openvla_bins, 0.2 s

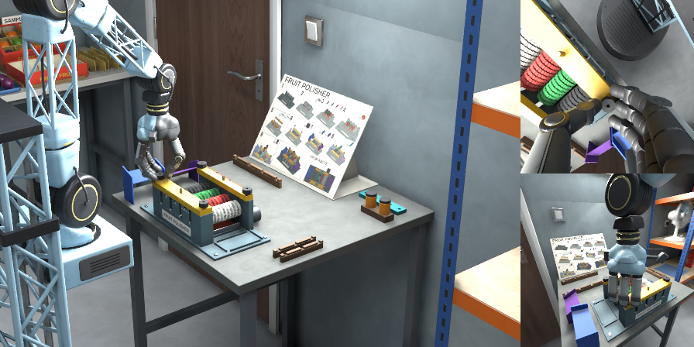R -280 -6 2424, 0 92 40, -99 -5 11, 21, tips 0 -21 176, 30 12 176, 0 23 178, -30 13 176. Base. Camera 1104, 0 -92 -40

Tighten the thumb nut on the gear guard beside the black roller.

128 128 127 128 187 154 10 128 128 128 128 128 128 128 128 128 128 128 128 128 128 128
